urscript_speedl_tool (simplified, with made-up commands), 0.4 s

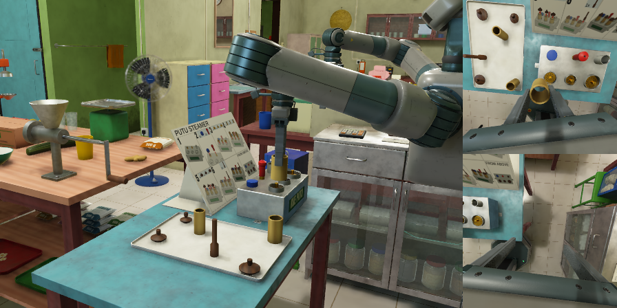R 397 230 1650, 0 100 0, 53 0 85, 128. L 153 340 1197, 0 100 -1, 22 1 97, 49. Base. Camera 550, 0 26 97, 100 -2 0

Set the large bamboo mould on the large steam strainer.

right: speedl(in_tool([0.000, 0.001, 0.000, 0.00, 0.00, 0.00]), a=5)
right: rq_move(0)
left: speedl(in_tool([-0.034, 0.244, -0.032, 0.00, 0.00, 0.00]), a=5)
left: rq_move(169)
set_base([0.000, 0.000, 0.000])
